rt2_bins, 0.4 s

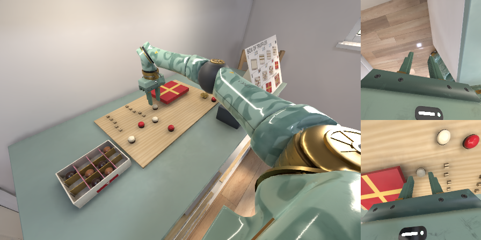R 672 -387 860, 1 1 -100, -8 100 1, 38. L 550 311 888, 0 -1 -100, -45 -90 1, 38. Base. Head -46 42. Camera 188 -61 1240, 51 -54 -67, -72 -69 0

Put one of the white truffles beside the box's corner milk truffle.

0 129 129 114 128 128 128 167 128 128 128 128 128 128 167 128 128 128 128 128
